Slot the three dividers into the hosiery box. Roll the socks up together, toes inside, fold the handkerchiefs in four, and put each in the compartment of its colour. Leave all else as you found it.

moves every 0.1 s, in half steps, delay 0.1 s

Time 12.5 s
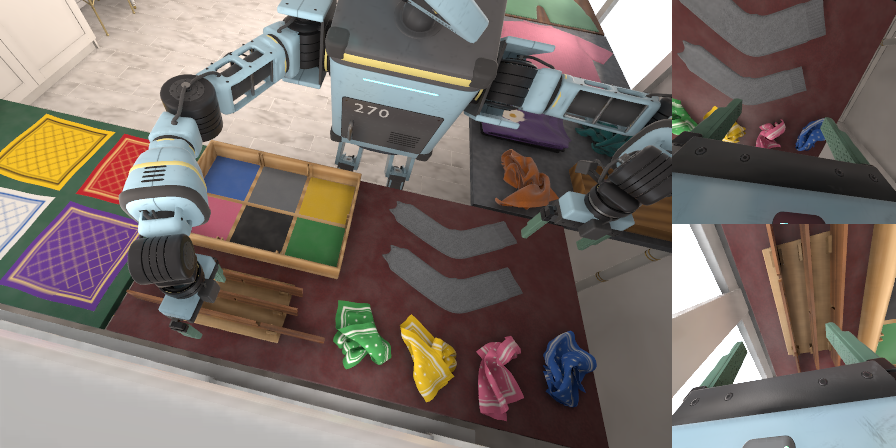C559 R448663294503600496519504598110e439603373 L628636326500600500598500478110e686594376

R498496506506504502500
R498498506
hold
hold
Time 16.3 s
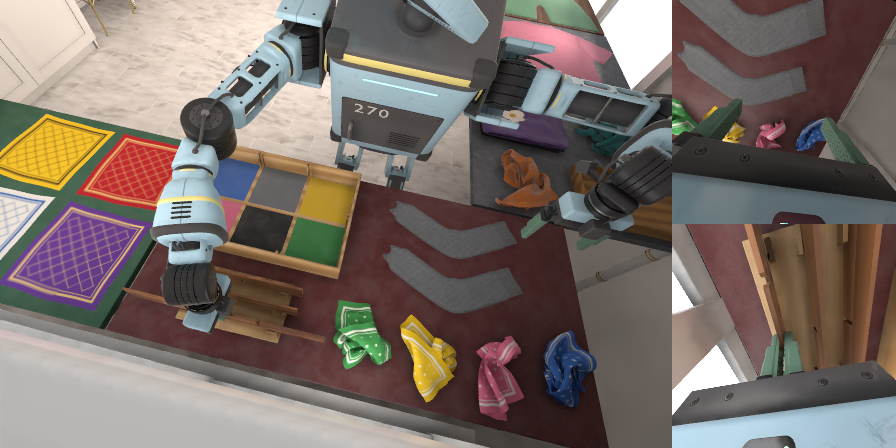C559 R449684294500600500520500598005e445613370 L628636327500600500598500478110e686594376

R500488500
R500494500
hold
hold
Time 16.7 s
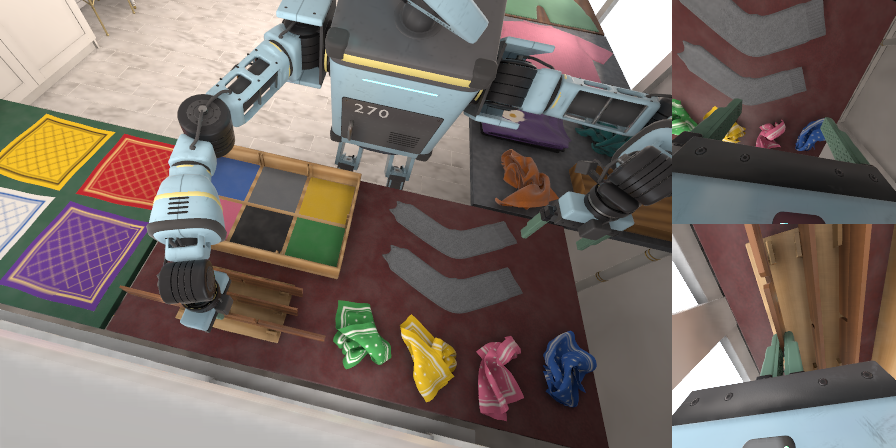C559 R449681294500600501520500598005e444612370 L628636327500600500598500478110e686594376

R500482500
R500464500
R502444501e490466505
R504434506e486458509
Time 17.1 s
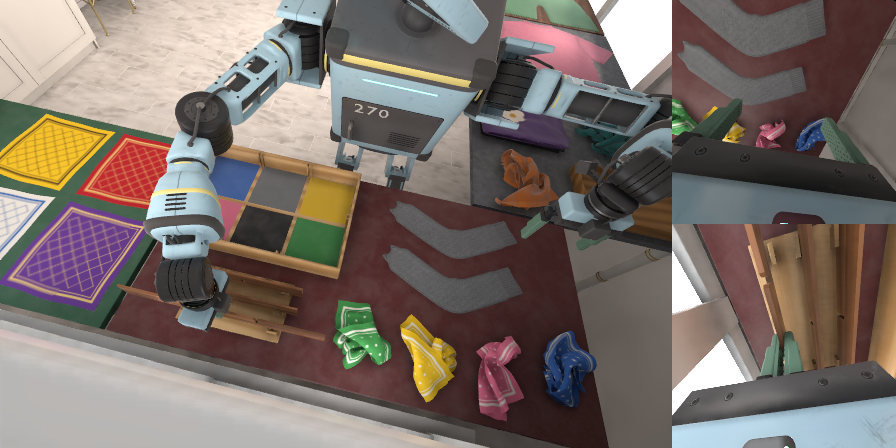C559 R449677294500600500520500598005e444610370 L628636326500600500598500478110e686594376

R505440526
R509458549
R511480566 L499500502
R513492572
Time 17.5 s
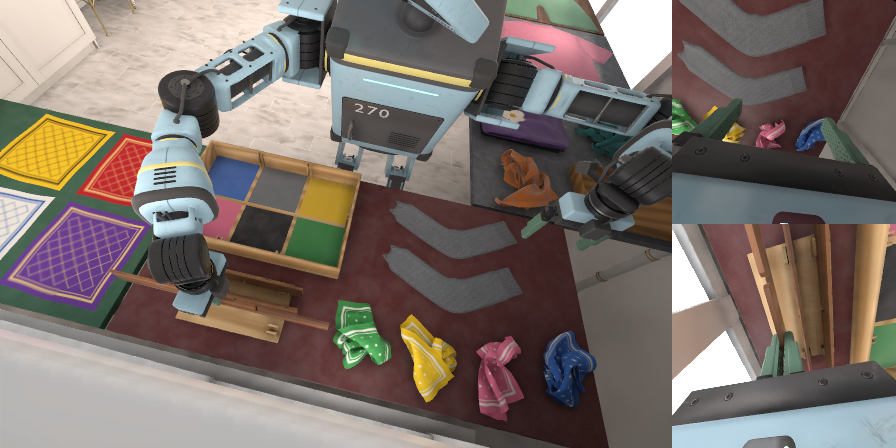C559 R451665302499600500520500598005e433601378 L628636326500600500598500478110e686594376

R514500574e446492556
R516500575e454488553
R514500574500500500500e458490553
R514500574e464494550
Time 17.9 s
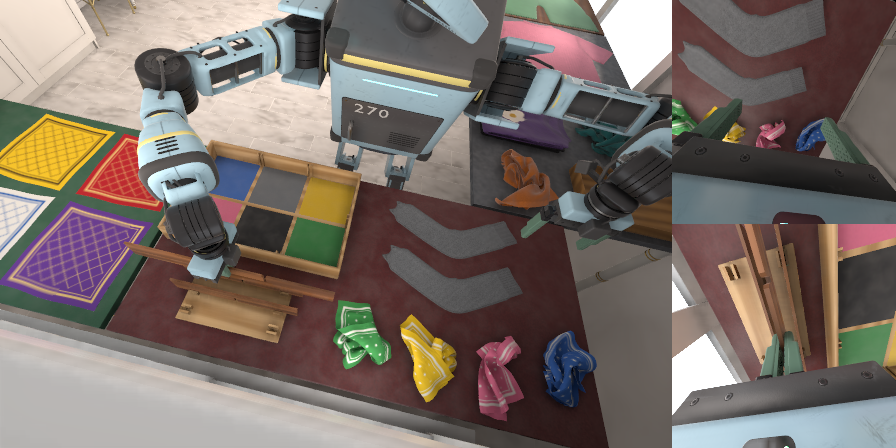C559 R453665316500600500520500598005e424600387 L628636327500600500598500478110e686594376

R514502574e466498549
R515500572e468500550
R514502574e470500551
R514498574e475498548
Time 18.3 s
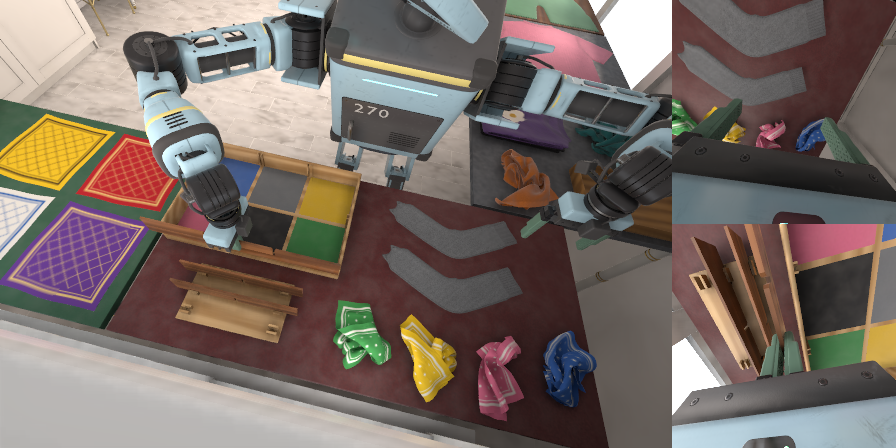C559 R457665333500600500520500598005e417599398 L628636327500600500598500478110e686595376

R514500574e478500547
R515500572e477502549
R513504573500500500500e479504550
R514500574e481504550
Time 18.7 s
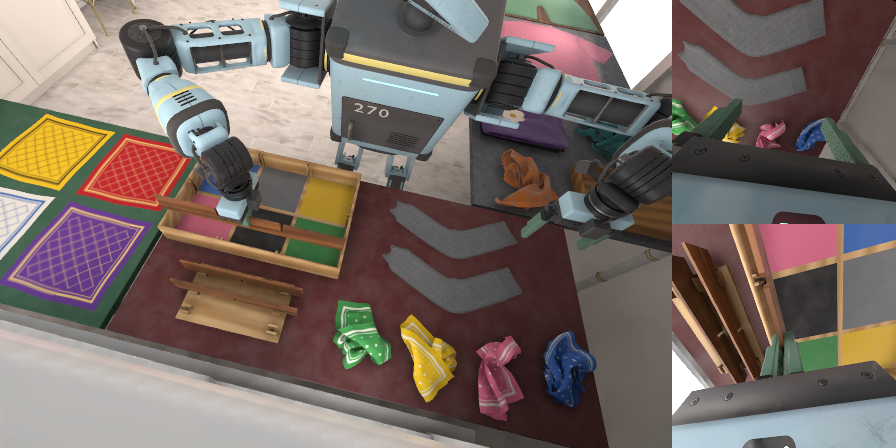C559 R460665349500600500520500598005e411599409 L628636327500600500598500478110e686594376

R514500574e483502549
R514504574
R515512572
R513518567
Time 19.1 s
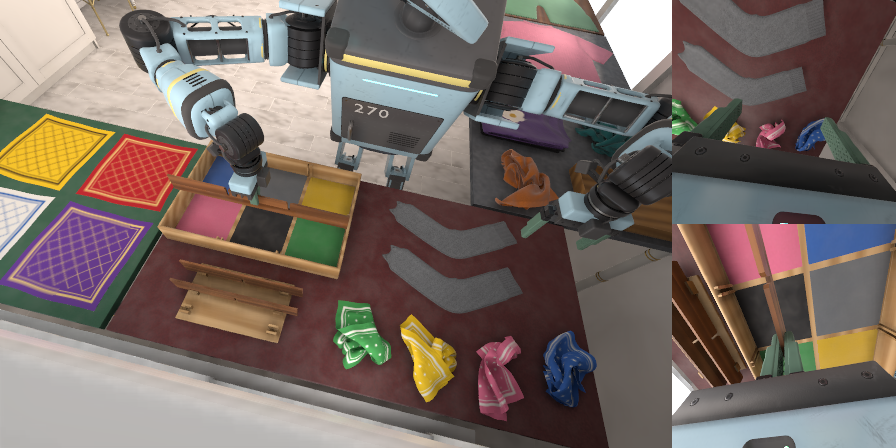C559 R463666366500600500520500598005e408600419 L628636327500600500598500478110e686595376

R510524553
R508520535
R506512517
R502504505
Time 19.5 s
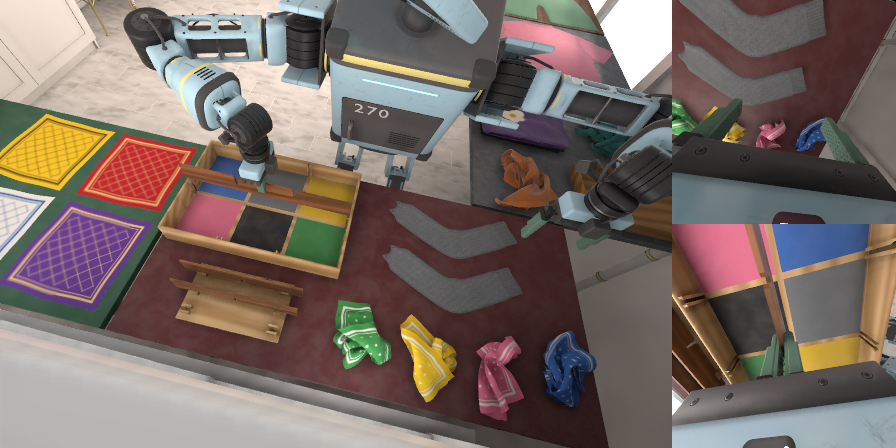C559 R465670377500600500520500598005e406603426 L628636327500600500598500478110e686595376

hold
hold
R498500499
R498504499
R499506502
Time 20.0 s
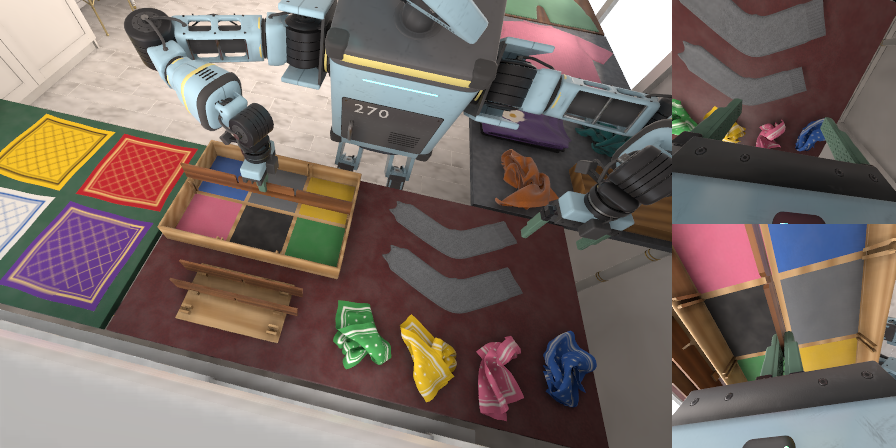C559 R465671378500600500520500598005e406603427 L628636327500600500598500478110e686595376

R499508502
R499510502
R499512502
R499512502
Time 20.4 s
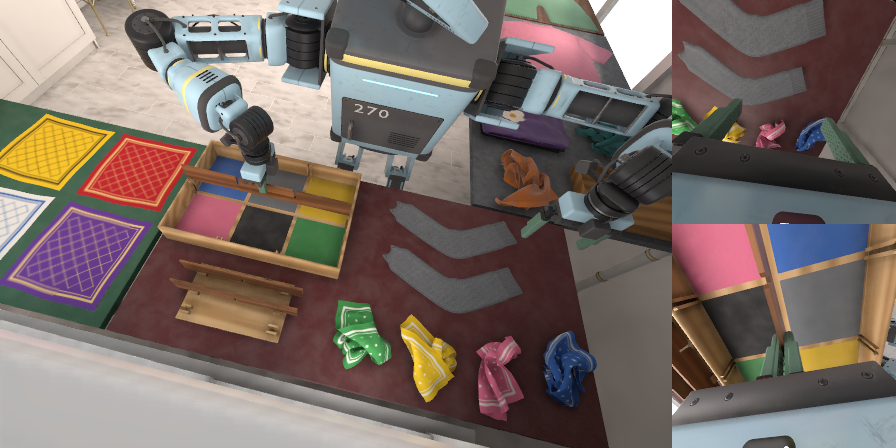C559 R465673378500600500520500598005e406604427 L628636327500600500598500478110e686595376

R500510500
R500510500
R500512500
R500512500
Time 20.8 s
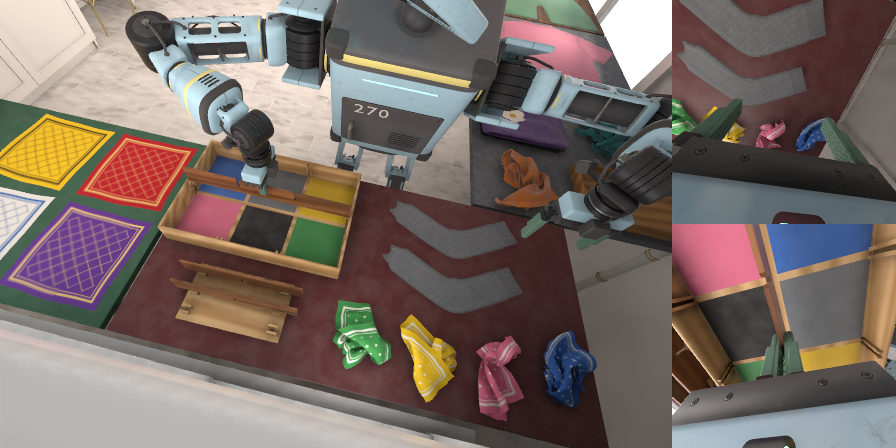C559 R465676379500600500520500598005e406605427 L628636327500600500598500478110e686595376

R500512500
R500510500
R500510500
R500512500
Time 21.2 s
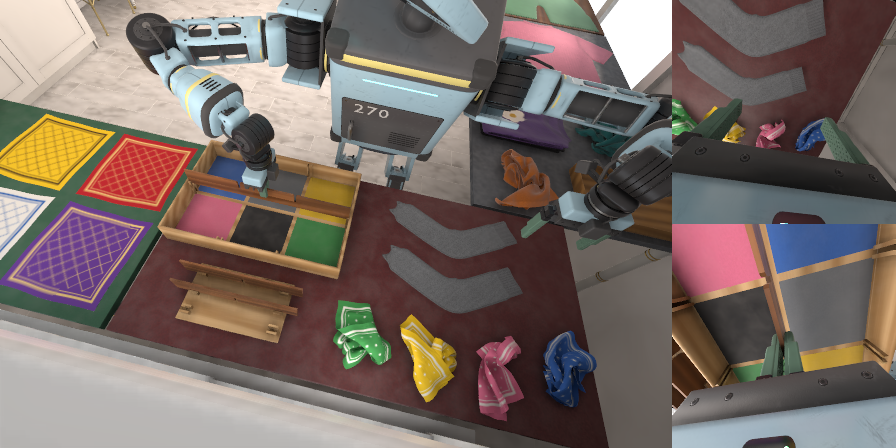C559 R465678379500600500520500598005e406606426 L628636327500600500598500478110e686595376

R500512500
R500510500
R500510500
R500510500e502496494
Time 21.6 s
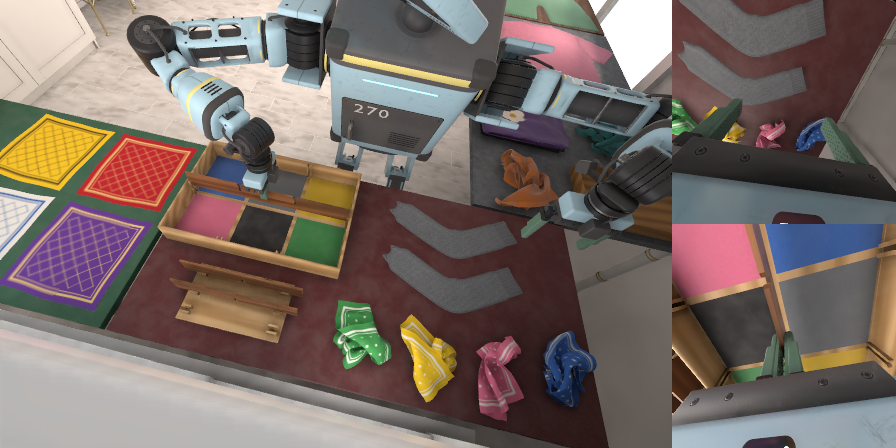C559 R465681379501600500520500598005e406607426 L628636327500600500598500478110e686595376

R500512500
R500512500
R500512500
R500510500
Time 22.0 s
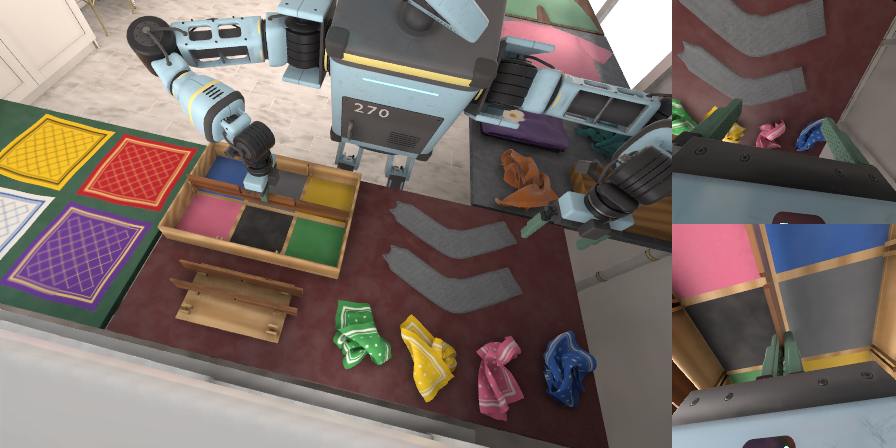C559 R465683379501600500520500598005e407606425 L628636327500600500598500478110e686594376

R500510500
R500512500
R500512500
R500510500
